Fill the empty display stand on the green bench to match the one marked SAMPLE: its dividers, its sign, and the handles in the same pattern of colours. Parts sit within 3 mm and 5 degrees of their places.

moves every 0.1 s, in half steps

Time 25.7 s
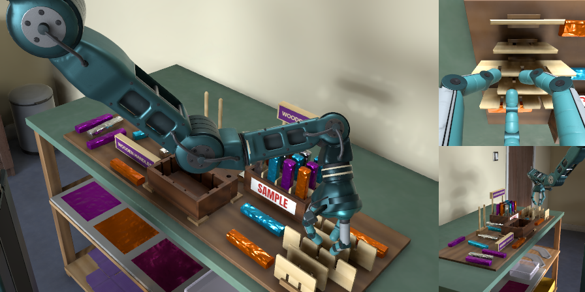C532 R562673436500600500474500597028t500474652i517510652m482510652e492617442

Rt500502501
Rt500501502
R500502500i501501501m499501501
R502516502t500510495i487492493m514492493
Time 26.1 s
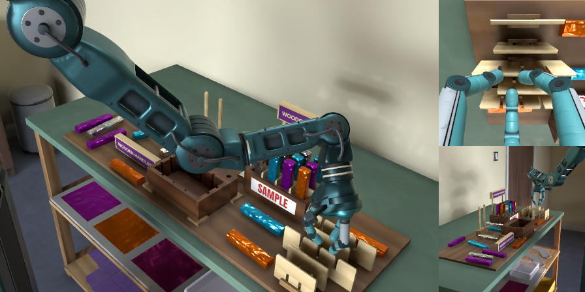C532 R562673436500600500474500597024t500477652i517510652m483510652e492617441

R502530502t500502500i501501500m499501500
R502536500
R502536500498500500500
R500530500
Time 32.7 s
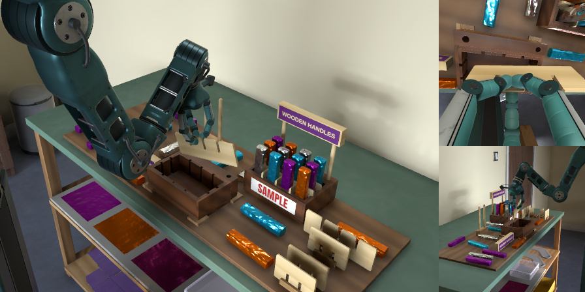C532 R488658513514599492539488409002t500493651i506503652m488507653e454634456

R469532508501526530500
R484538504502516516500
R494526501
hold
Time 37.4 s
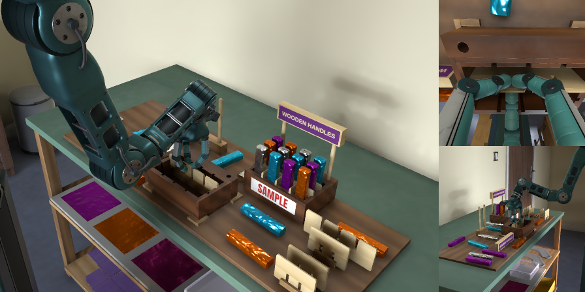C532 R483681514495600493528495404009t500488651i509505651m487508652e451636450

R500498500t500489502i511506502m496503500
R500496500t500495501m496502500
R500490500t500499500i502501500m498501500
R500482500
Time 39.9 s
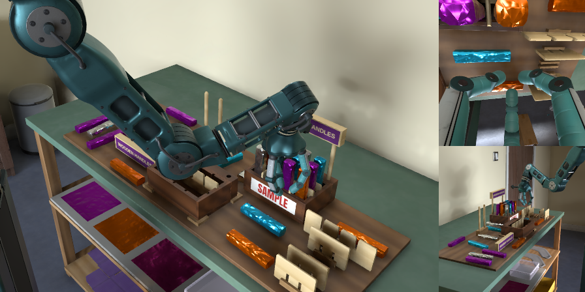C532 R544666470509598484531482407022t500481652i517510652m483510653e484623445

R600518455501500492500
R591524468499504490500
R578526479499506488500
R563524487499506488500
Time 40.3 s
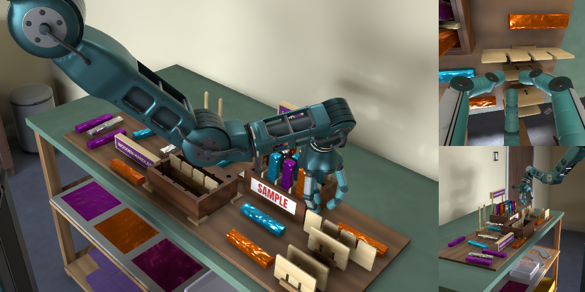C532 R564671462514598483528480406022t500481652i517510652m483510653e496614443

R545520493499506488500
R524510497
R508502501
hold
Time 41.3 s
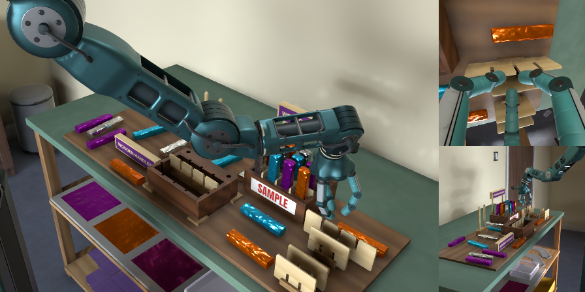C532 R571673462519597482524478406022t500481652i517510652m483510653e499610443

hold
hold
R500514498t500499500i501501500m499500500
R500530498
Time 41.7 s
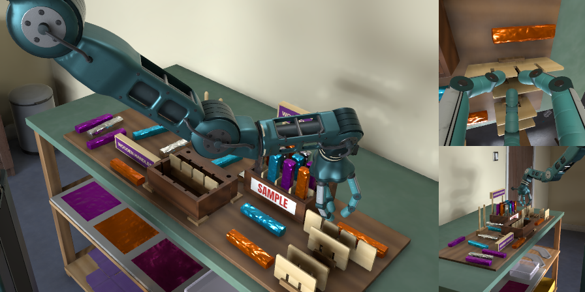C532 R571676461518597482524478406023t500480652i517510652m483510653e500610443

R500536498498498500500
R500534500
R500530500500500500500
R500522500
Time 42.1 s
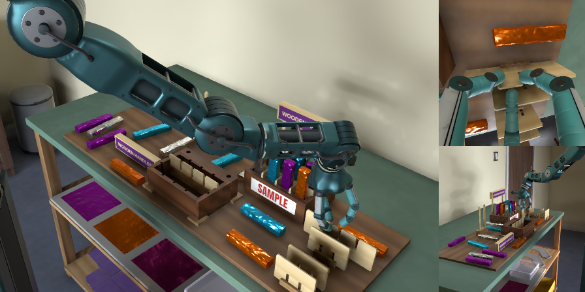C532 R571683461518597481525477406024t500480652i518510652m482510653e501608443

R500512500
hold
hold
hold
Rt500503500i498499500m503498500
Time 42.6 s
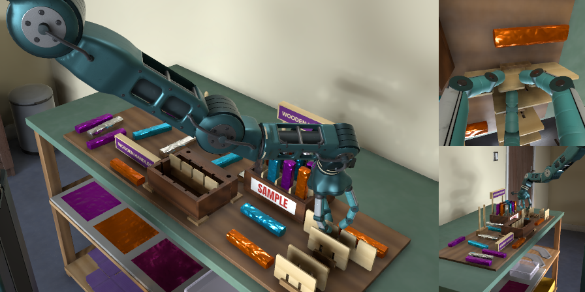C532 R571684461518597481525477406024t500480652i518510652m482510653e502607444

Rt500505500i496498500m505497500
Rt500505500
Rt500505500i496498500m505497500
Rt500505500i496498500m505497500
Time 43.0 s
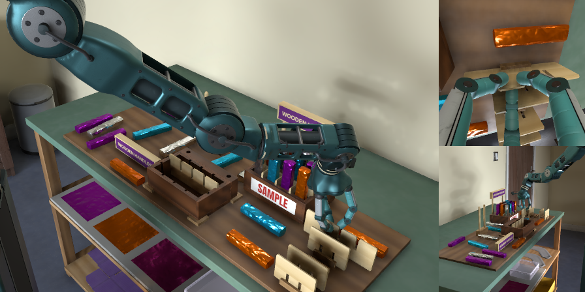C532 R571684461518597481524477406012t500486653i514508652m488507653e501608444

Rt500505500i496498500m505497500
Rt500499500i496498500m500500499
Ri495497500m500500499
Ri495497500
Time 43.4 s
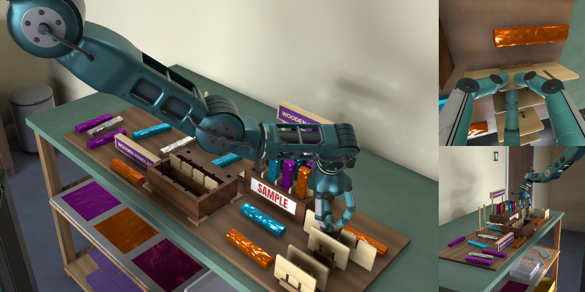C532 R571684461518597481524477406010t500486653i510506653m487507653e501608444

Ri495497499
Rt500501500i498499499m503498499
Rt500506497i492496495m509495495
Rt500511494i487492491m515491491
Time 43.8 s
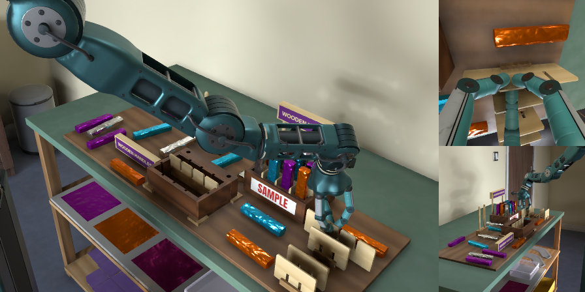C532 R571684461518597481525477406006t500489651i507504652m488507653e501608444

Rt500513494i483490489m518490489
Rt500510495
Rt500508496
R500498500i486492490
R500490500
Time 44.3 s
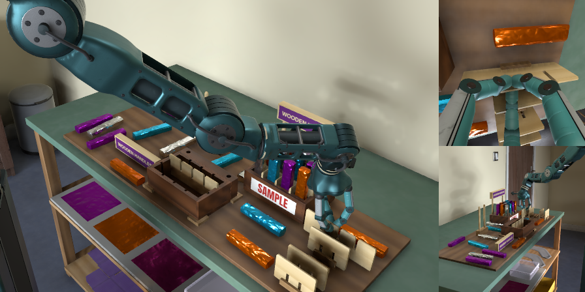C532 R571683461518597481525477406002t500492650i506503652m488507653e501608444

R500482500
R500474500
R500468500
R500460500
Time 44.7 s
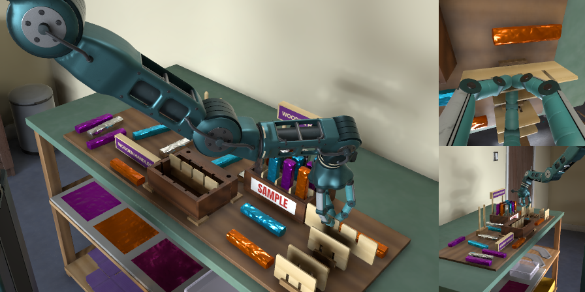C532 R571679461518597481525477406002t500492650i506503651m488507653e500609443

R500454500
R500452500
R498454500
R500458500
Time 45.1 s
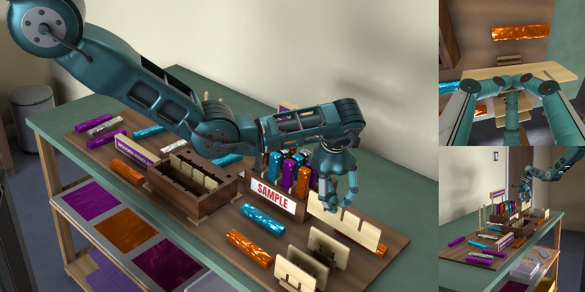C532 R571669461519597481524477406002t500492650i506503651m488507653e499610443

R500466500
R500480500
hold
hold
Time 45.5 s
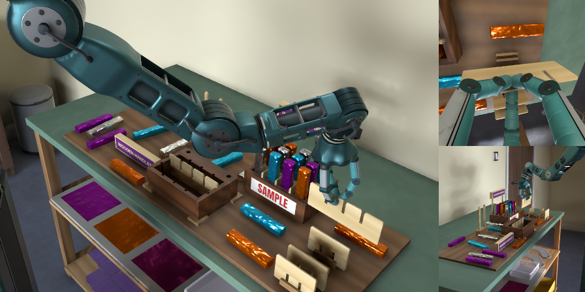C532 R570664461518597481525477406002t500492650i506503651m488507653e500610443

hold
R481498514498500502500
R459494531496502502500
R441494545492502503500
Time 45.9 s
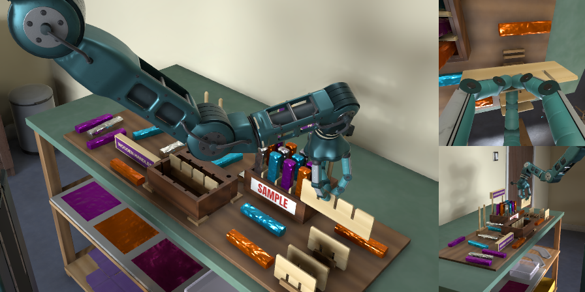C532 R565663465517596479524476406002t500492650i506503651m488507653e497612445

R428492554492502505500
R415494564492502505500
R407494571492502505500
R403496571492500505500
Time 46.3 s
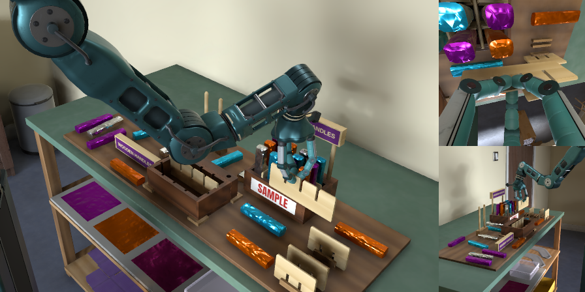C532 R546661480514595474524471407002t500492650i506503651m488507653e486620452

R401498569492500505500
R399498566494500505500
R396496562496498502500
R394496558
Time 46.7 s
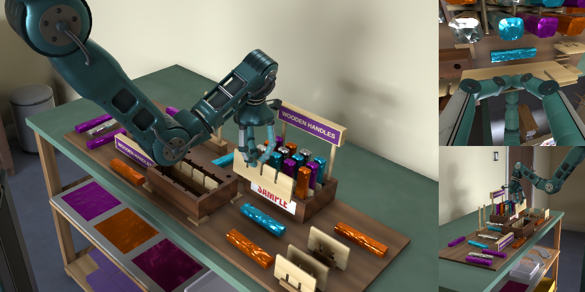C532 R527661492512595470525468409002t500492650i506503651m488507653e474626458

R391496554500498500500
R389494549502498498500
R388494543504500498500
R387494535504500498500
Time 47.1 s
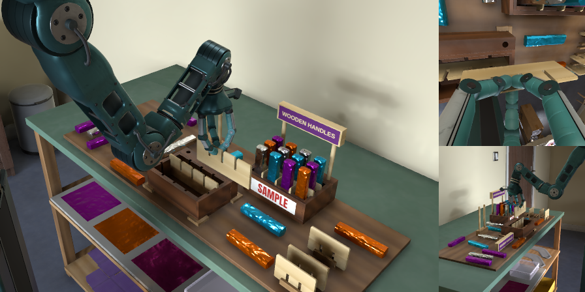C532 R503660503515595472525469409002t500492650i506503651m488507653e461631460

R386494527504498498500
R396498520504498498500
R413506514504500496500
R444522506
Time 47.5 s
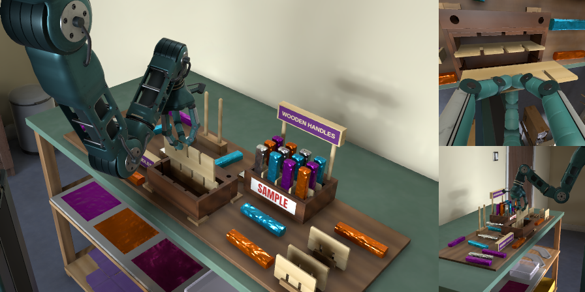C532 R479660509519595474525470408002t500492650i506503651m488507653e449634457

R474536501
R492528499
hold
hold
hold
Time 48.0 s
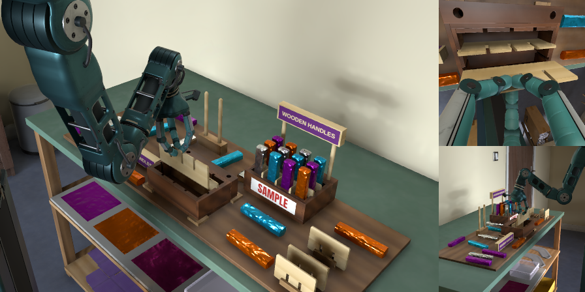C532 R477665508518595474525470408002t500492650i506503651m488507653e447635454

hold
hold
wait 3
R500502500
R502506500498500500500
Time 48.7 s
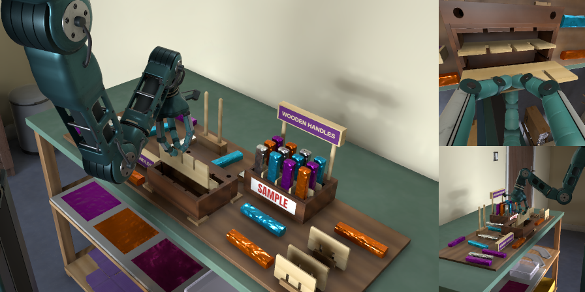C532 R477665509518595474525470408002t500492650i506503651m488507653e447635454

R502510500
R500508502
R500508500
R498508500
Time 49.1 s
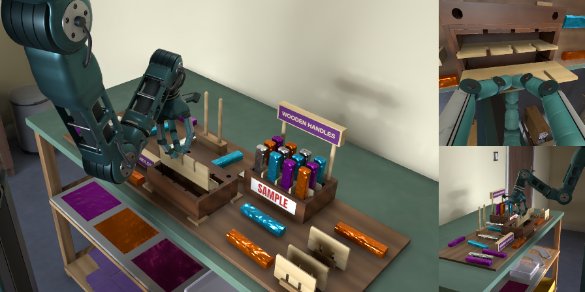C532 R477667509518595474525470408002t500492650i506503651m488507653e446636454

R496508502
R496506502
R498508500
R500510500502500502500
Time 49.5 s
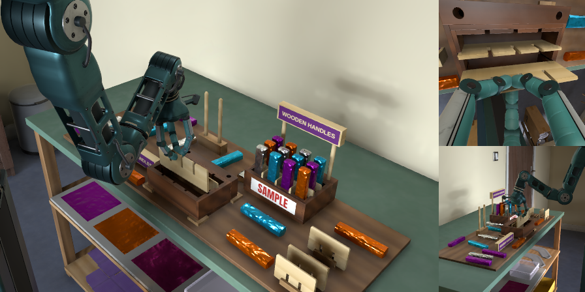C532 R477668509518595474525470408002t500492650i506503651m488507653e446636453

R502510498
R504508496504500504500
R504510496
R504510498502500502500
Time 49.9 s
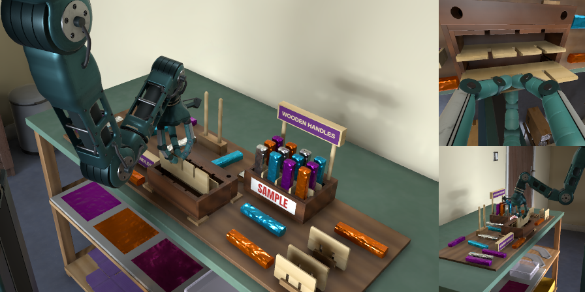C532 R477671508516596476526472407002t500492650i506503651m488507653e446636451

R502510500
R500510500
R500510500
R500510500
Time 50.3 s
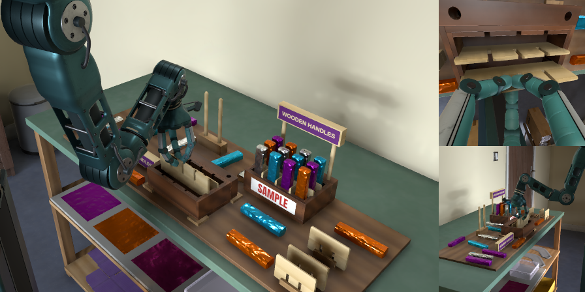C532 R477673508515596476526473407002t500492650i506503651m488507653e446636451

R500510500
R500510500
R500510500
R500508500
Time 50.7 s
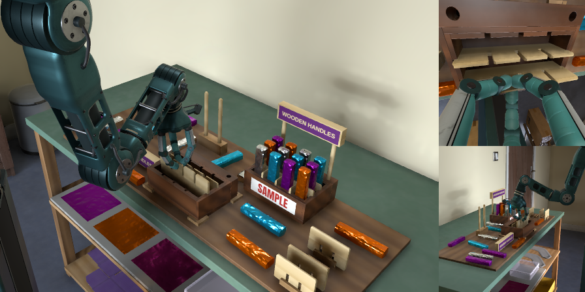C532 R477675508515596476526473407002t500492650i506503651m488507653e445637450

R500508500
R500510500
R500510500
R500510500
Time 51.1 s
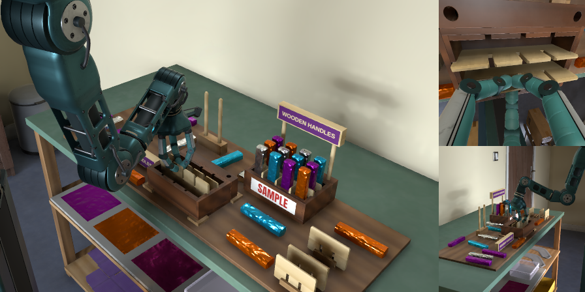C532 R477677508515596476526473407002t500492650i506503651m488507653e445637449

R500510500
R500510500
R500510498
R500510498
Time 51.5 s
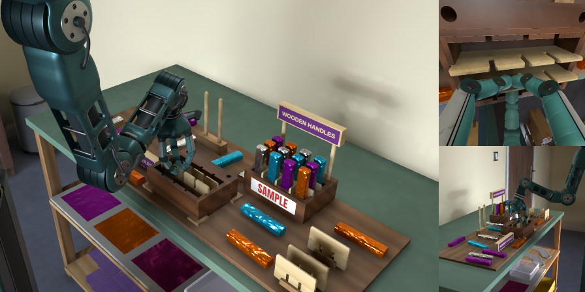C532 R477680508516596476526473407002t500492650i506503651m488507653e445637449

R500510500
R500508500
hold
hold
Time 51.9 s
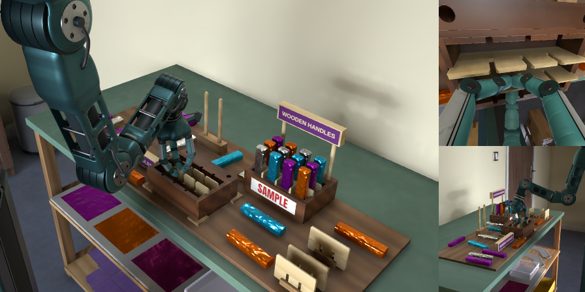C532 R477681508516596476526473407002t500492650i506503651m488507653e445637448

R500500500t500506497i488493492m516491491
Rt500499499i497498496m508495495
Rt500492502i507504500m499501499
Rt500489502i510506501m496502499
R500498500t500490503i511506502m496503500
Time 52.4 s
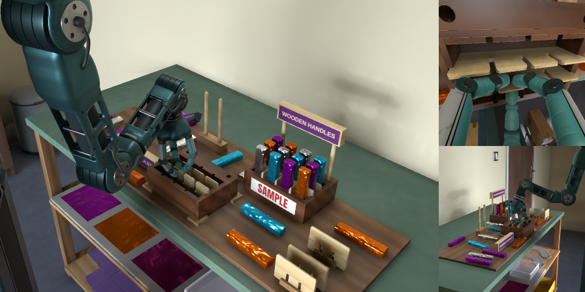C532 R477681508515596476526473407012t500485651i511506651m486508652e445637448

R500496500t500495501
R500490500i502501501
R500482500t500501500
R500470500t500501500
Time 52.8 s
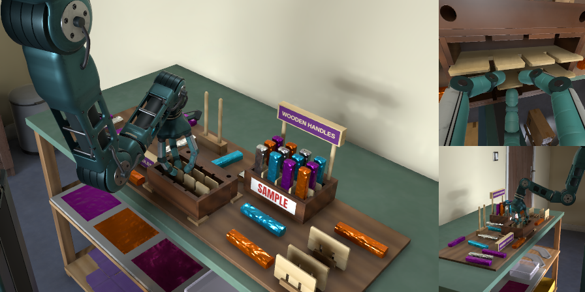C532 R477679508516596476526473407022t500480653i517510653m483510652e445637449

R500462500
R500474500
hold
hold
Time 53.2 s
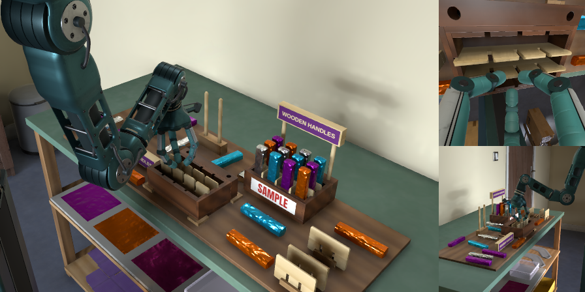C532 R477674508516596476526473407021t500481653i517510653m483510652e445637450

hold
R515494490495486494500
R532488480489470487500
R547486473484460480500
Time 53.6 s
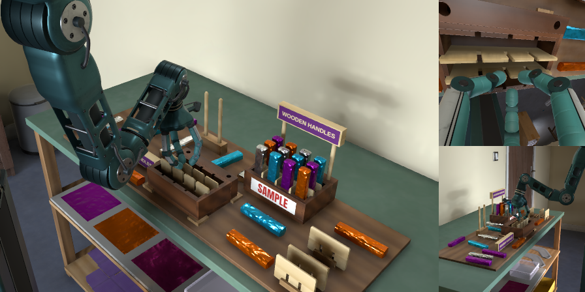C532 R482672506525593474537466414021t500481653i516510653m483510652e446636450

R558488465481450474500
R568490460475442471500
R574492458470438469500
R578496457469434471500
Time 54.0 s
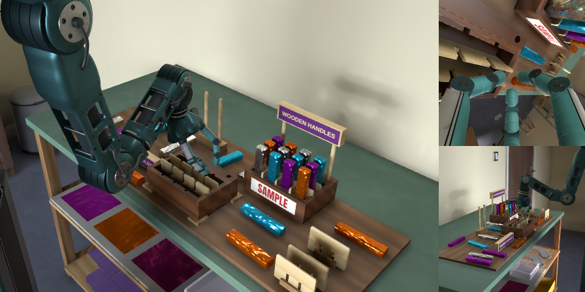C532 R498670497556580476559442444021t500481653i516510653m483510652e446637448

R582502457465434474500
R582506457461434478500
R578510457458434485500
R576514457457434491500
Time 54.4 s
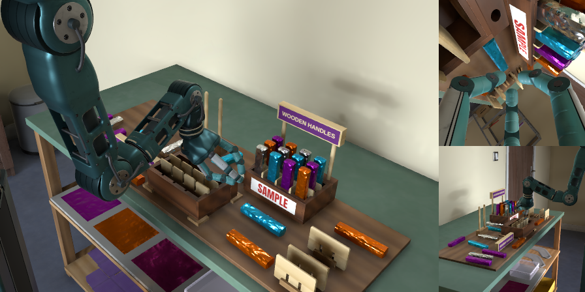C532 R516671487575565488565424496021t500481653i516510653m483510652e445638444

R572514458455434495500
R568514456454436501500
R566512456453438507500
R564510459451438514500
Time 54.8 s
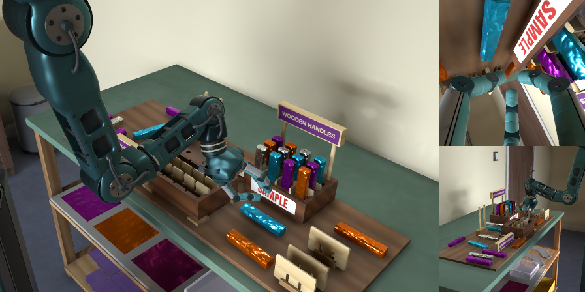C532 R531674478575566502556435551021t500481653i516510653m483510652e448638442

R560508459452440517500
R558504457452442523500
R558498457453444529500
R556494460453444533500
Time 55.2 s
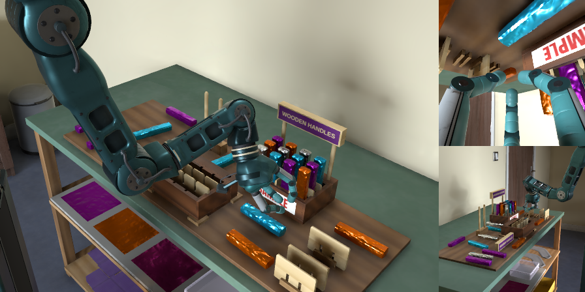C532 R542675469558581506534469589021t500481653i516510653m483510652e458635446

R554494462456444535500
R554492462458446537500
R552490464460448539500
R545490469464454538500
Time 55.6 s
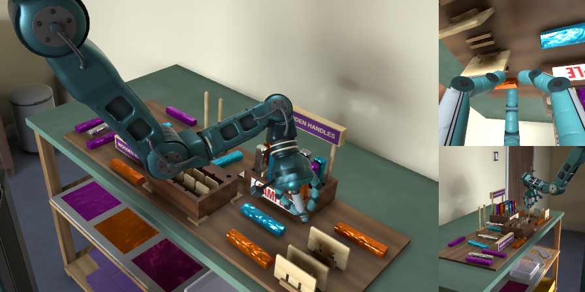C532 R552674461534594499504500600021t500481653i516510653m483510652e474628450

R539492471470460536500
R532492476477466531500
R524494481484474522500
R513496490491486511500
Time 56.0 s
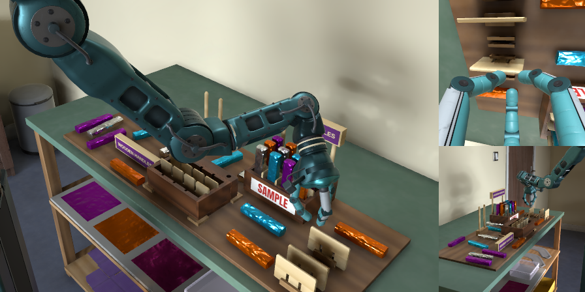C532 R559672455512598487475515595021t500481653i516510653m483510652e486620453

hold
hold
hold
hold
hold
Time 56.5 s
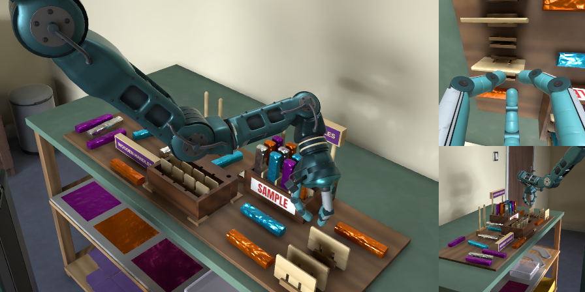C532 R559672455512598487474516595021t500481653i516510653m483510652e487619453

hold
R500502500
hold
hold
hold
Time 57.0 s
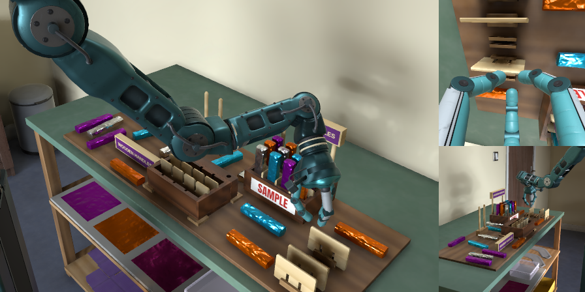C532 R559672455512598487474516595021t500481653i516510653m483510652e487619453

R500516500t500498500i502501500m498501500
R498530500500502500500
R498536500t500498500
R500534500
